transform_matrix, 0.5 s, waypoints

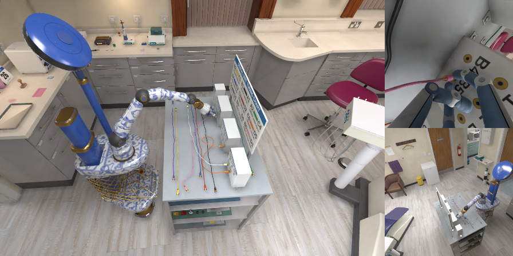R 747 207 947, 71 2 -70, 70 3 71, 26, tips 0 28 102, 15 9 147, -15 9 147. Base. Camera 489 -797 1968, 6 65 -75, 100 -7 2
matrix: -0.036 0.699 0.714 0.747 0.999 0.033 0.019 0.207 -0.010 0.714 -0.700 0.947; gripper: 0.026; thumb: 0.000 0.028 0.102; index: 0.015 0.009 0.147; middle: -0.015 0.009 0.147
base: 0.000 0.000 0.000

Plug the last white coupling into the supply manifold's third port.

matrix: -0.233 0.682 0.693 0.714 0.972 0.175 0.155 0.218 -0.015 0.710 -0.704 0.973; index: 0.015 0.009 0.146
